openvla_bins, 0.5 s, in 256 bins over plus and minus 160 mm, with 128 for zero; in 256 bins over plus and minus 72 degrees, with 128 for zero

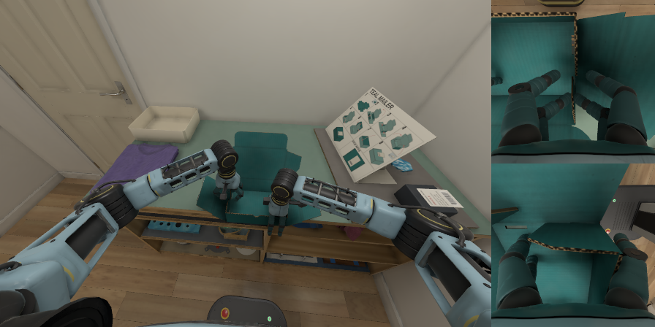R 112 203 639, -1 66 75, -9 75 -66, 112, tips 19 -66 131, 19 66 131, -19 66 131, -19 -66 131. L -62 122 649, 1 67 74, -99 -7 7, 36, tips 18 26 131, 19 -26 131, -19 -7 126, -19 6 125. Base. Camera 616, 0 -69 -73

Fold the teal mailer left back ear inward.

128 128 128 128 128 128 232 128 128 128 128 128 128 128 128 128 128 128 128 127 133 128 128 128 128 83 128 128 128 128 128 128 128 128 128 128 128 128 128 128 128
